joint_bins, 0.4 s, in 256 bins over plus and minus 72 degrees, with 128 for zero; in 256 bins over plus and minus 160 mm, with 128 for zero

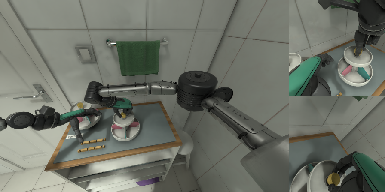R joints 93 2 -98 79 66 -109 136, 485 26 161, 1 1 -100, 48 -88 0, 20, tips 16 27 124, 23 63 125, 6 60 124, -11 43 56, -22 42 51. L joints 102 79 -115 119 108 -29 17, 430 173 162, -18 -54 -82, -95 31 0, 96, tips 15 28 114, 21 -120 114, 4 -122 116, -13 -122 112, -28 -118 91. Torso joints 312. Base. Camera 113 -15 553, 79 -15 -60, -17 -98 1

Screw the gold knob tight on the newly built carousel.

127 122 129 116 135 122 139 12 128 128 128 128 128 128 128 128 128 128 128 128 128 128 128 128 128 128 128 128 128 129 255 128 128 128 128 128 128 128 128 128 128 128 128 128 128 128 127 128 128 128
